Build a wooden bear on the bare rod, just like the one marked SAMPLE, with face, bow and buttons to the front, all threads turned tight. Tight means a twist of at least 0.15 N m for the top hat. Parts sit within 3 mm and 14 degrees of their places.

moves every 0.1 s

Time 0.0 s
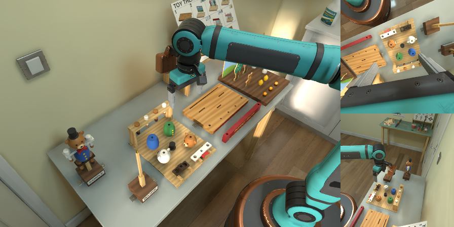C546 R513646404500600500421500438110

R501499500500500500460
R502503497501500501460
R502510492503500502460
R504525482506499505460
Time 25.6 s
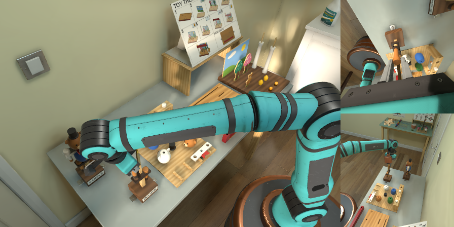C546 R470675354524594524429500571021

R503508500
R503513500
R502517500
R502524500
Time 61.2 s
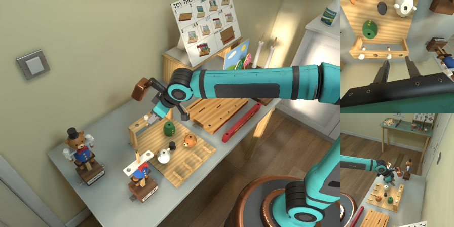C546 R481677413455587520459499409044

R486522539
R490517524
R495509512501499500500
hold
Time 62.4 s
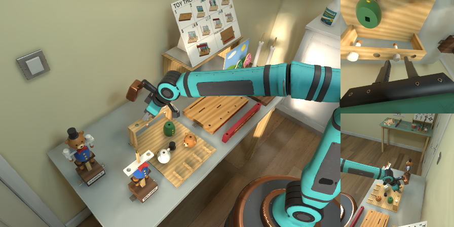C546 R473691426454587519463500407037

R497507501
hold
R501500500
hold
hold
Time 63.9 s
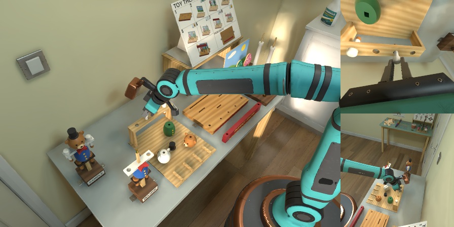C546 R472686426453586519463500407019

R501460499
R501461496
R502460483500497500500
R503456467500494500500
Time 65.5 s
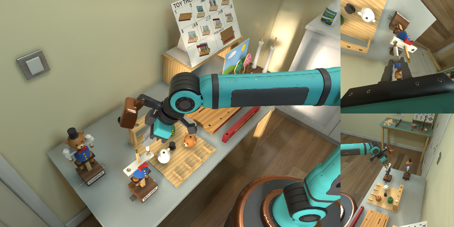C546 R479656365450586500500500400019

hold
R502499500
hold
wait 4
R501504500
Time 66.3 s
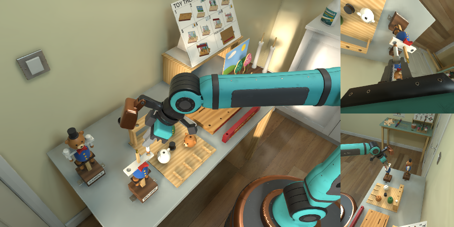C546 R479656365450586499501500400019

R501511500
R501520500
R501526500
R502529499
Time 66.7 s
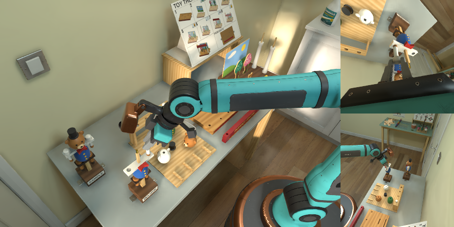C546 R479660365450586499501500400019

R502530499
R502524499
R501518500
hold
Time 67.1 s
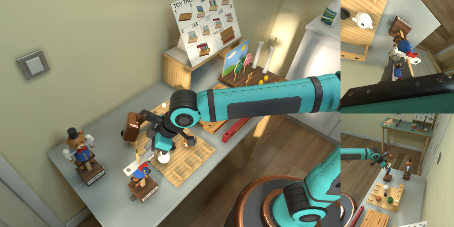C546 R479670365450586499501500400019

hold
hold
hold
R501499500500500500519
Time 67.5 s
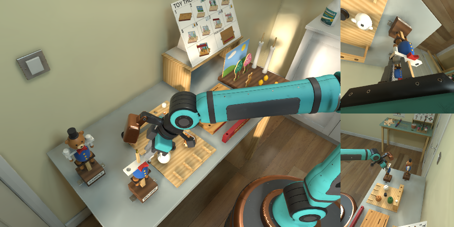C546 R479671365450586499501500400019

hold
hold
hold
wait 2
R507490500
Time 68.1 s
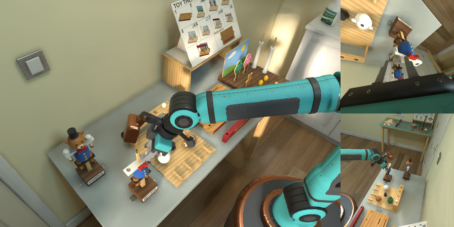C546 R479672365450587499501500400038

R513482504500501500500
R521478519500505500500
R524481539500509500500
R524492560500513500500
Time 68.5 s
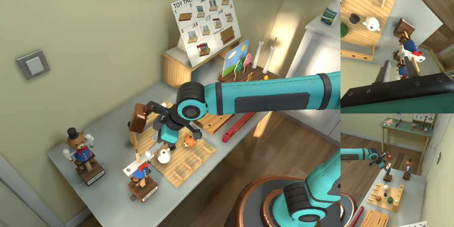C546 R485666373450587502495499400038

R521503575500515500500
R519511583501517500500
R518515587501517500500
R517517588501518500500
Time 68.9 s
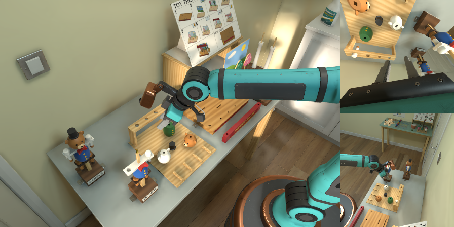C546 R491669399451587511477499403038

R516519588501517500500
R515521587501517500500
R513523584501517500500
R509524574501515500500
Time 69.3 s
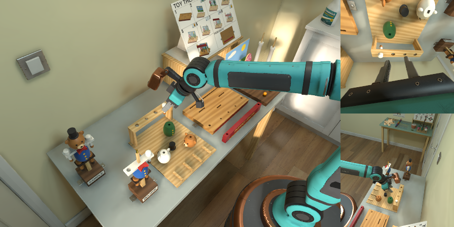C546 R495676428454587520459499409038

R504525562501512500500
R500522544501508499500
R499517528501505500500
R499510514
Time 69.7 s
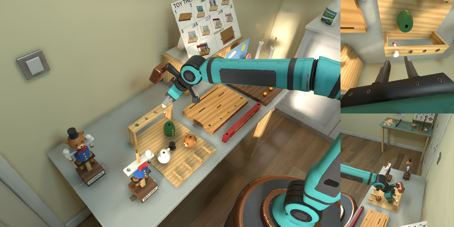C546 R495684442456587524450499413038

hold
hold
hold
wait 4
R500499499
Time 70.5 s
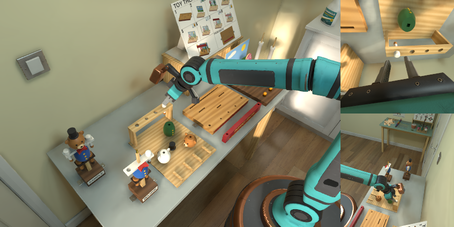C546 R495684443456586525450500413038

hold
hold
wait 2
R498505502
R495512504
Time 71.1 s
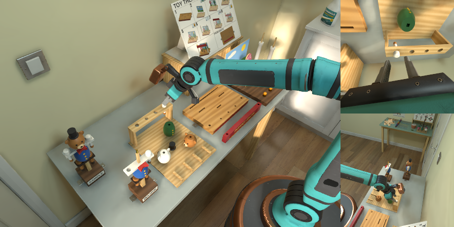C546 R495685443456586525450500413038

R492518505
R491519506
R492516504
R494512503
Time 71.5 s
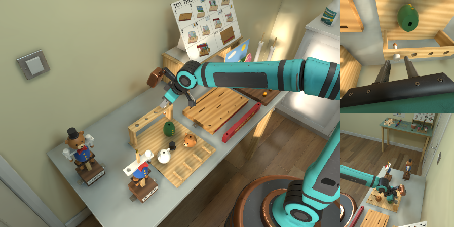C546 R492691445456586525450500413038

R497507502
hold
hold
hold
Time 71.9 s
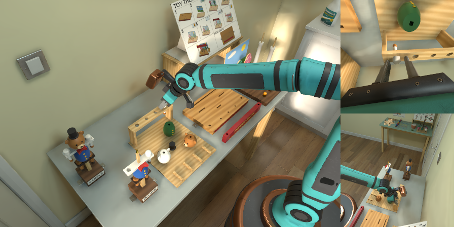C546 R491693445456586525450500413038

R501499499500500500462
hold
hold
R501499500
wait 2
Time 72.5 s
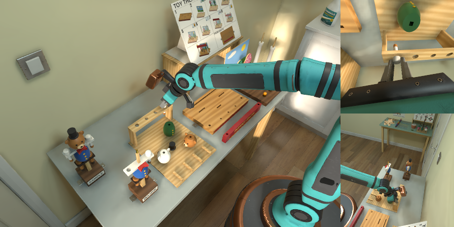C546 R491693445456586525450500413019

R501489500
R501479500
R501466500
R501460499
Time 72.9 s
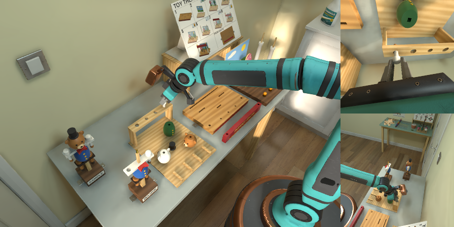C546 R491688445456587525450500413019

R501460499
R500463497
R496462485
R490460470
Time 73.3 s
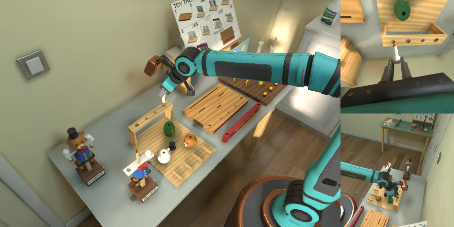C546 R490674443456587525450500413019

R484463450
R478469436
R475476427
R473480424500499500500
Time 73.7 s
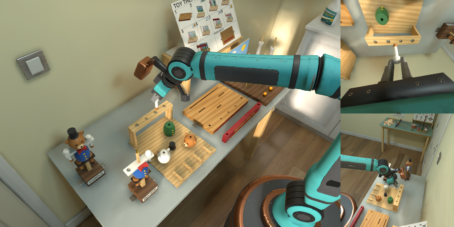C546 R484665426457586525450500414019

R474482423
R474483423
R474484423499499501500
R474485423
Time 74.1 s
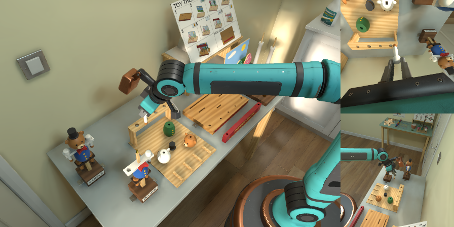C546 R474659397456586525450500413019

R475485423499499501500
R475485422
R477487422
R480489424
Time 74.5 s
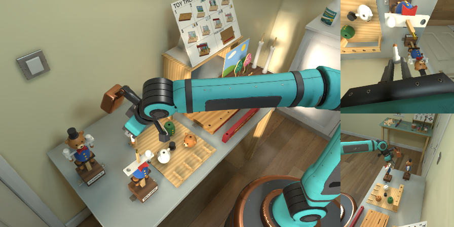C546 R466655372456586525451500413019

R488495431
R497500441
R504504457
R507505472499500500500
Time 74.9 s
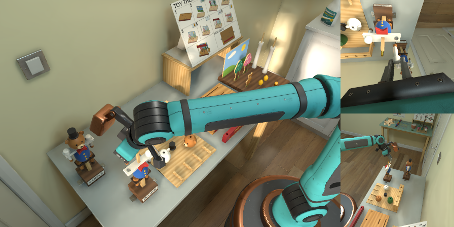C546 R464655353456586525451500413019

R506504486
hold
hold
hold
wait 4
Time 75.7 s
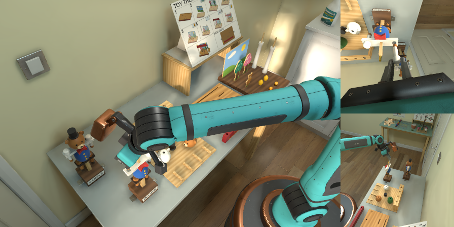C546 R465656351456586524451499413019

R501504500
R501510501
R501520501
R501526500
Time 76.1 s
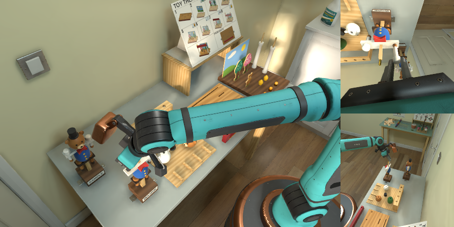C546 R465660351456586524451499413019

R501529500
R501529500
R502524500
R502518500
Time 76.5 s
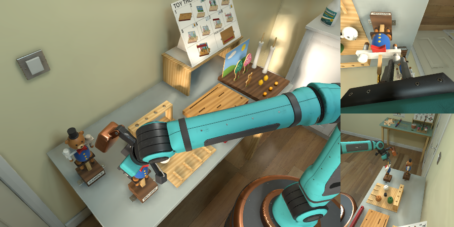C546 R464669351456586524451499413019

R502509499
hold
hold
hold
